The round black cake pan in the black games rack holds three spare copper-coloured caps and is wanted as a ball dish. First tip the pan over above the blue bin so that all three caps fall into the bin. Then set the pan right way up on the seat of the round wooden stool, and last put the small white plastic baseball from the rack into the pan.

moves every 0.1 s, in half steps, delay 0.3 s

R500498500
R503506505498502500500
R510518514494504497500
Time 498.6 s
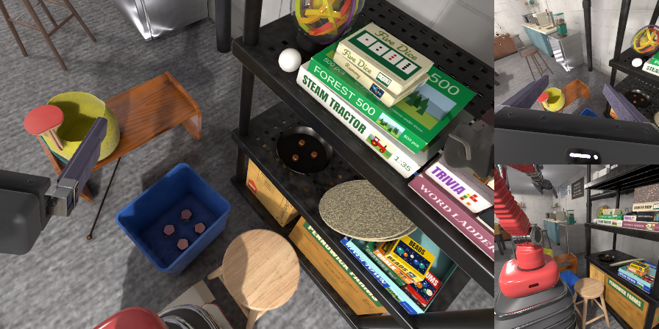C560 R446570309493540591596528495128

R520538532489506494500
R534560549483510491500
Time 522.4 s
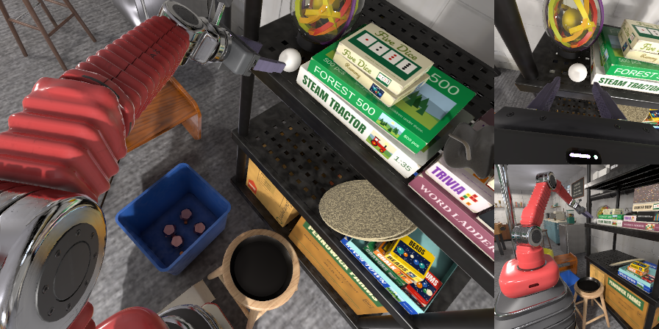C560 R526620397565556551562500421075

R507504505500500500497
R518512512
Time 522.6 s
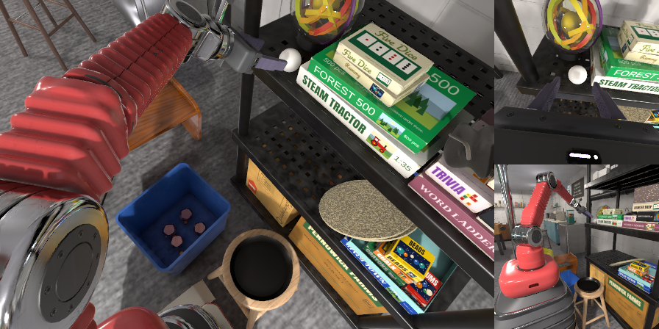C560 R526620397565556551562500421075

R534526523
R545534529
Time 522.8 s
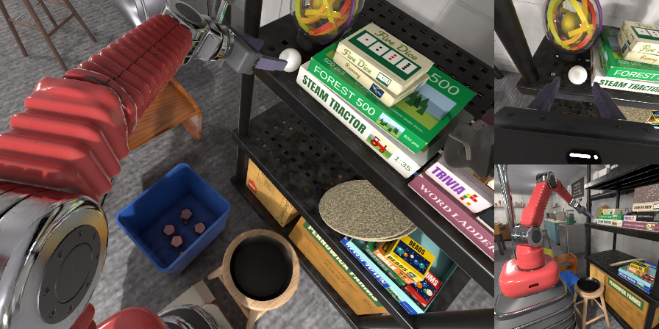C560 R526620397565556551562500421075

R549538534
R545534533
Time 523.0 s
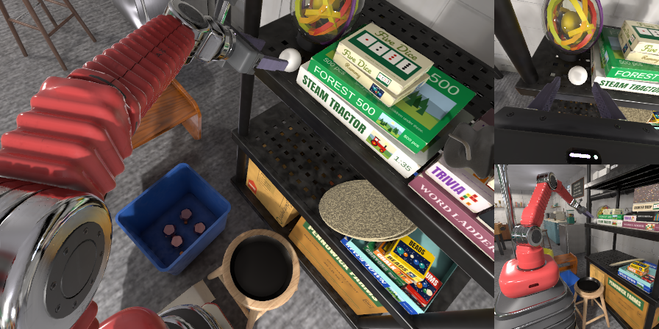C560 R528622399565556551562500421072

R536528527
R527520521
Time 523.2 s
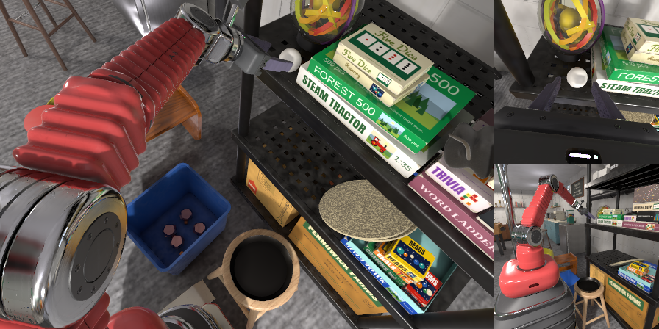C560 R533626402565556551562500421072

R520512514
R514510511
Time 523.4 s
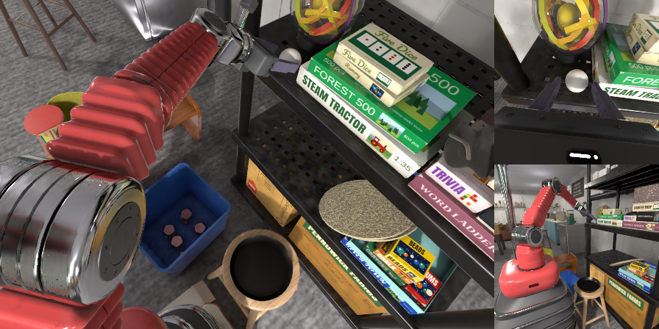C560 R538630405565556551562500421072

R509506508
R503502505
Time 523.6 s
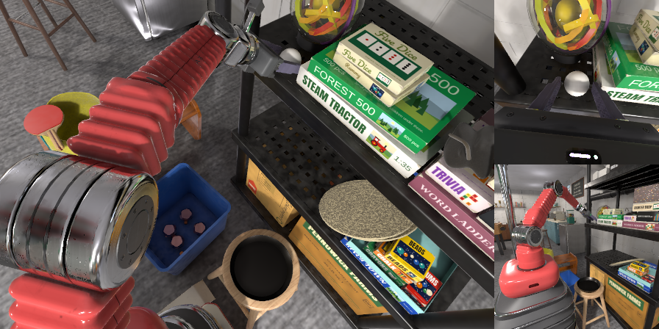C560 R540632407565556551562500421072

R502498500
R500498500
